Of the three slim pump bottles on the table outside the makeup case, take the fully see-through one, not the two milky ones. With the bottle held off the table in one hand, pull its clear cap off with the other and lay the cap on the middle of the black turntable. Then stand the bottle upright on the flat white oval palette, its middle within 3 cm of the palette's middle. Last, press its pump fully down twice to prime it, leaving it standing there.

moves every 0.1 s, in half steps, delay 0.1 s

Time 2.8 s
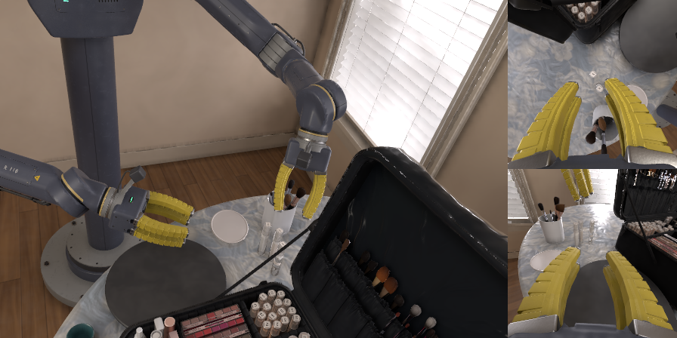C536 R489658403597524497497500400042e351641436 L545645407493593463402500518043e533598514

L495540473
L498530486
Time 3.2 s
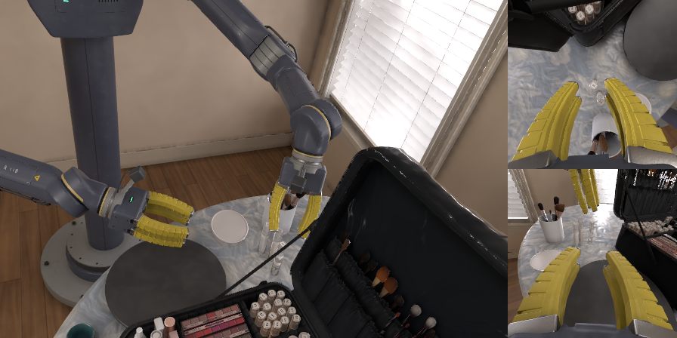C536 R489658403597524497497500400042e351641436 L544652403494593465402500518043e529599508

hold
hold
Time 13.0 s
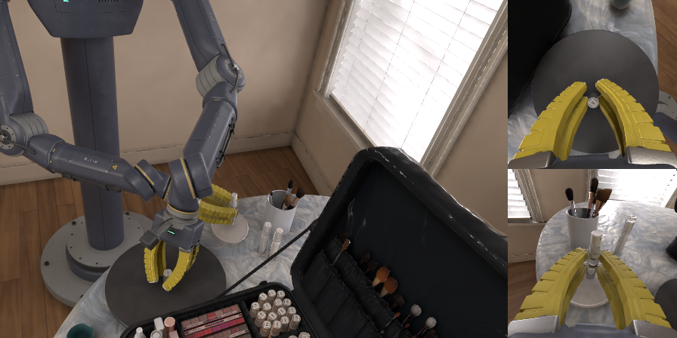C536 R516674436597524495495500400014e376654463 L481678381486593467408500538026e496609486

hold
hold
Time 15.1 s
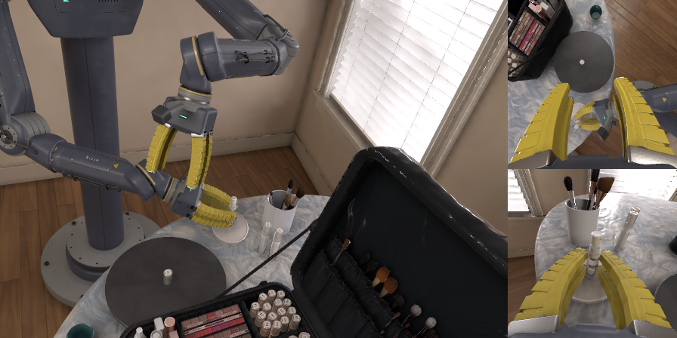C536 R515677436595530495495500400014e376654464 L481625408487593466407500538071e529588502

hold
L499498502
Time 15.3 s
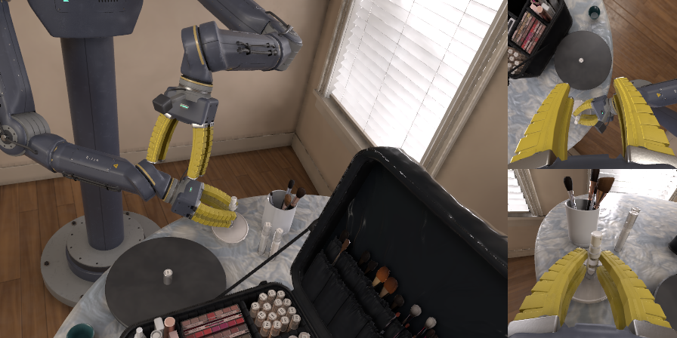C536 R515677436595530495495500400014e376654464 L481623410486593466407500538071e530587503

hold
hold
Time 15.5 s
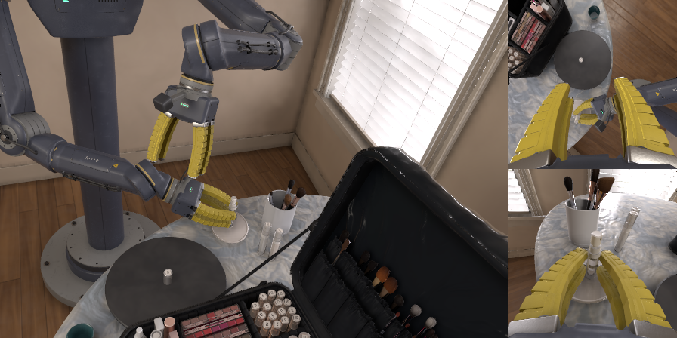C536 R515677436595530495495500400017e376654464 L480623410486593467408500538071e530586503

hold
hold
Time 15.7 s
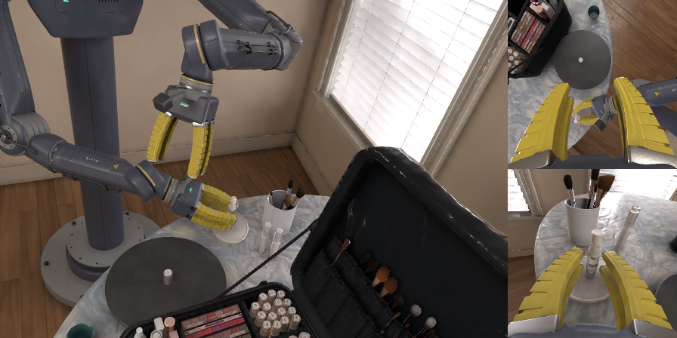C536 R515677436595530495495500400042e376654464 L480623410486593467408500538071e530586503

hold
hold
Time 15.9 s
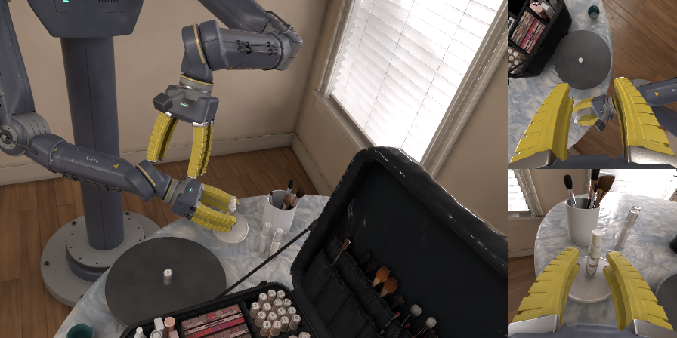C536 R515677436595530495495500400043e376654463 L480623410486593467408500538071e530586503

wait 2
R500496500
R500490500
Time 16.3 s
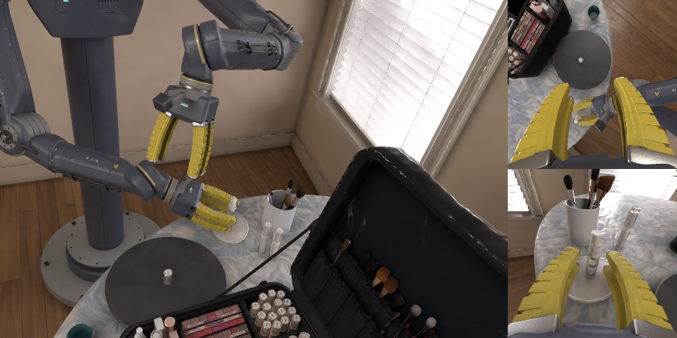C536 R515677436595530495495500400043e376654463 L480623410486593467408500538071e530586503

R500474500499500497500
R499458502500500496500
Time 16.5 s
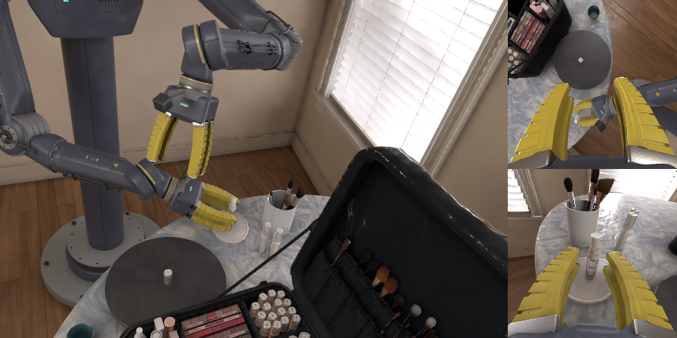C536 R515675436596529495495500400043e376654464 L480623410486593467408500538071e530586503

R499440502500500496500
R502428501500500496500
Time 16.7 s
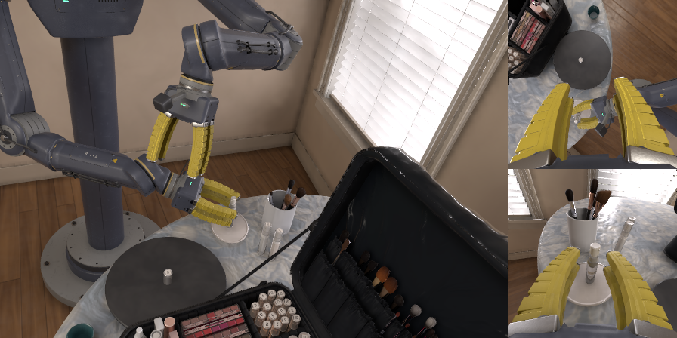C536 R515668436596527495495500400043e376655464 L480623410486593467408500538071e530586503

R504430500500500496500
R507438499500500496460
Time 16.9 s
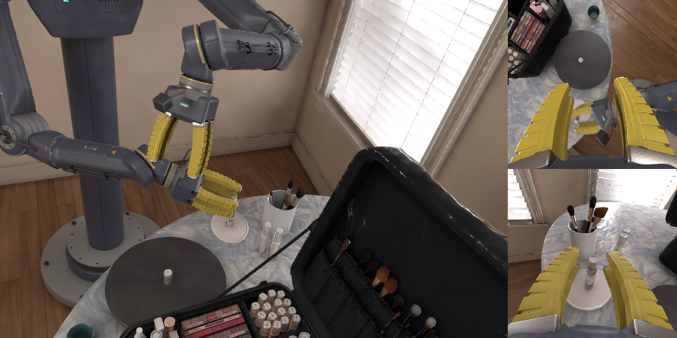C536 R515661436596526495495500400043e376655464 L480623410486593467408500538071e530586503

R509454500500500496460
R509468500499500497460
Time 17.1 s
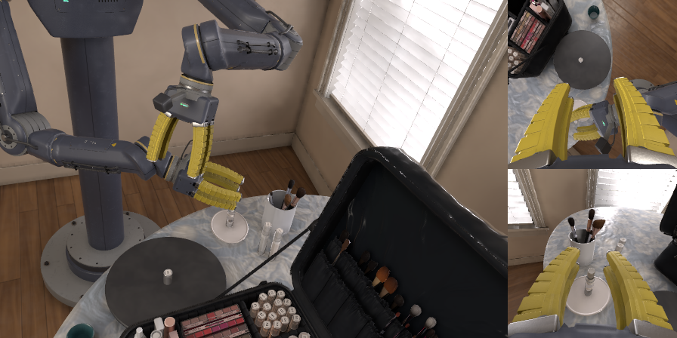C536 R516655436597525495495500400042e378654464 L480623410486593467408500538071e530586503

R505484498500500500460
R504494497500500500467
